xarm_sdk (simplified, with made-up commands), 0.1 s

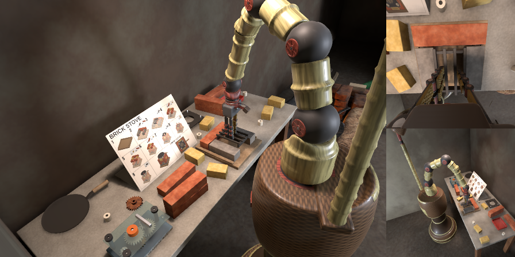R 312 -394 105, 0 0 -100, -44 -90 0, 33. Base. Camera 207 700 949, 22 -78 -59, -97 -21 -9
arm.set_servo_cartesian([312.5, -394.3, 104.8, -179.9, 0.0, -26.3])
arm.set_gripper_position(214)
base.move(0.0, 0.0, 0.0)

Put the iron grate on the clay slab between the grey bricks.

arm.set_servo_cartesian([313.8, -394.7, 81.6, -179.9, -0.1, -26.7])
arm.set_gripper_position(125)
base.move(0.1, -0.1, 0.0)
